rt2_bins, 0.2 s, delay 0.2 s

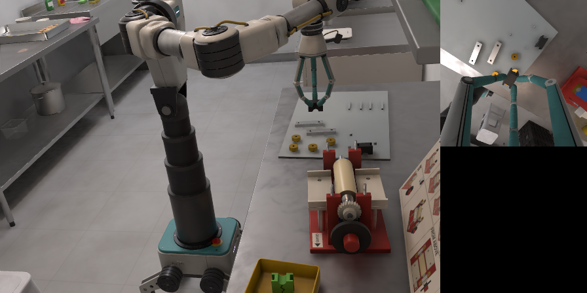R 498 -153 162, 0 0 -100, 6 -100 0, 21, tips 0 -25 199, 11 7 199, -11 7 199. Base. Camera 590 -1459 727, -26 85 -46, 97 22 -13

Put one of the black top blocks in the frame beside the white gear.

0 135 93 137 128 128 128 246 128 128 128 128 128 128 128 128 128 128 128 128
